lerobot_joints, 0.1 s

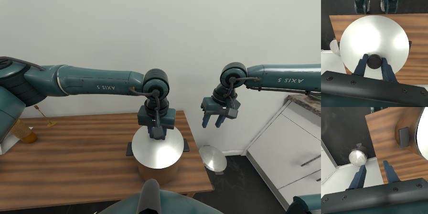R joints 120 55 -117 117 -76 80 -121, 402 -236 222, 1 1 -100, 4 100 1, 46. L joints 102 14 -93 108 -81 86 -101, 363 -14 223, 4 -1 -100, 24 97 0, 35. Torso joints 409. Base. Camera 116 -6 549, 79 -6 -62, -7 -100 0
{"right_j1.pos": 120.4, "right_j2.pos": 55.5, "right_j3.pos": -117.4, "right_j4.pos": 116.9, "right_j5.pos": -75.9, "right_j6.pos": 80.5, "right_j7.pos": -121.5, "right_grip.pos": 41, "left_j1.pos": 102.2, "left_j2.pos": 14.5, "left_j3.pos": -93.3, "left_j4.pos": 107.8, "left_j5.pos": -81.2, "left_j6.pos": 86.0, "left_j7.pos": -101.2, "left_grip.pos": 32, "t1.pos": 408.7, "forward.pos": 0.0, "left.pos": 0.0, "turn_left.pos": 0.0}

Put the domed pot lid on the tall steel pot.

{"right_j1.pos": 120.4, "right_j2.pos": 55.5, "right_j3.pos": -117.5, "right_j4.pos": 117.0, "right_j5.pos": -75.9, "right_j6.pos": 80.5, "right_j7.pos": -121.5, "right_grip.pos": 41, "left_j1.pos": 101.8, "left_j2.pos": 14.5, "left_j3.pos": -93.6, "left_j4.pos": 108.2, "left_j5.pos": -81.7, "left_j6.pos": 85.7, "left_j7.pos": -100.9, "left_grip.pos": 1, "t1.pos": 408.8, "forward.pos": 0.0, "left.pos": 0.2, "turn_left.pos": 0.0}
